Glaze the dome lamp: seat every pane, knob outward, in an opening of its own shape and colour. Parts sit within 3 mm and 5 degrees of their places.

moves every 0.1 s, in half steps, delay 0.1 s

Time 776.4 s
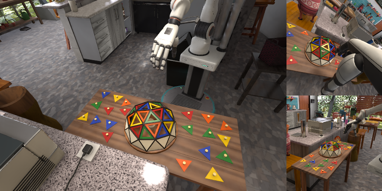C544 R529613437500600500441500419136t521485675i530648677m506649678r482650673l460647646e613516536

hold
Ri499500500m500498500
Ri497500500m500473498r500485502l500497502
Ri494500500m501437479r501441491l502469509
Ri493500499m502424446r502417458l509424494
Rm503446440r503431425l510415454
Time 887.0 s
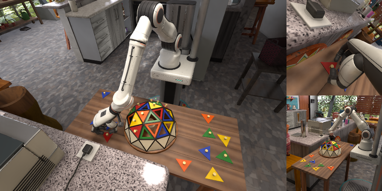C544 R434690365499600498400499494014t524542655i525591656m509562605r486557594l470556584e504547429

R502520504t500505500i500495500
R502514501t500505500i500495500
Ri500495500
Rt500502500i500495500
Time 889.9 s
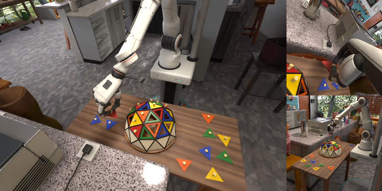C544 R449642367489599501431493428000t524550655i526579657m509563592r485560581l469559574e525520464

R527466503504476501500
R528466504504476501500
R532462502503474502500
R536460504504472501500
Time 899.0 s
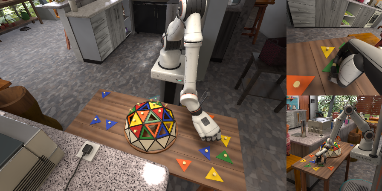C544 R588695362528595513543499410001t525549654i526581656m509562601r486557591l470556581e547541424

R497476501t500504499m500500496r500500496l501501496
R493454500500502500500i501496498m500500496r500501496l500501497
R485436497503504499500m500500496r500501496l500501497
R474428492506510502500m500500496r500501496l500501497
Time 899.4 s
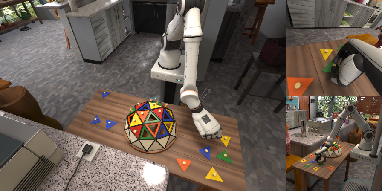C544 R587688362529595512542499409001t524549655i526581657m509562596r486558586l470557577e547538428

R464428489509518504500
R462440489514522504500m500501498r499502498
R463454490514524504500
R466464490513522506500
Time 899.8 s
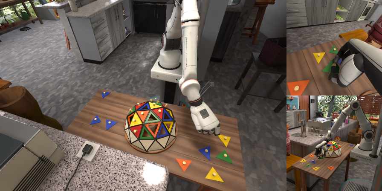C544 R580674360529594516528507404001t524549655i526580656m509563592r486559582l470558574e544529439

R466468490511520505500
R466472490511520505500
R466474490511520505500
R466474490511520505500
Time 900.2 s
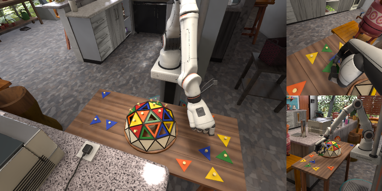C544 R574668358529594519514516402001t524549655i526580656m509563592r486560582l470558574e543526445

R463474490510520507500
R460474488512520508500
R454472486514524507500
R446472484516528508500
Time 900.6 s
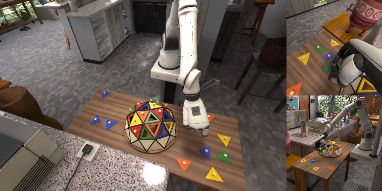C544 R565662355529593523496525403001t524549655i526580656m509563592r486560582l470558574e542524448

R440472482517530511500
R437474480517530514500
R436478482517530514500
R432478479517532514500
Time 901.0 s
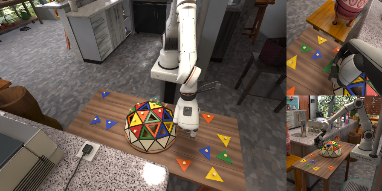C544 R552656351528592528472536411001t524549655i526580656m509563592r486560582l470558574e540524448

R431480481517532514500
R433484482519530515500
R433488482519530515500
R434492481519530515500
